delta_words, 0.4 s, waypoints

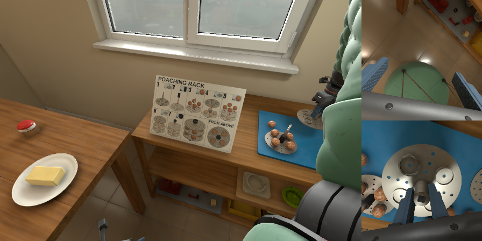R 640 500 582, 1 100 0, 99 -1 16, 23. L -202 746 131, 12 93 35, 97 -18 14, 110. Base. Camera 1438, 0 68 73, 100 0 0

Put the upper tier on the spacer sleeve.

R left 75 up 59 near 33 ccw 1 tipleft 1 close 22 L right 0 tipaway 0 B500500500
